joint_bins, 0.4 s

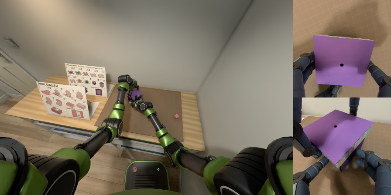R joints -28 15 82 37 -45 74, 662 103 60, 77 14 -63, 18 -98 0, 60, tips 0 -39 145, 12 38 147, -12 38 147. L joints -6 34 73 19 -71 151, 717 119 98, 1 -1 -100, 82 -57 1, 102, tips 0 59 145, 12 -59 147, -12 -59 147. Torso joints 628. Base. Head 0 52. Camera 110 1 807, 62 0 -79, 0 -100 0

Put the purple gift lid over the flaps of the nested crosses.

128 126 130 127 128 129 121 128 128 128 128 128 128 128 128 128 128 128 127 128 129 128 175 128 128 128 128 128 128 128 128 128 128 128 128 128 128 128
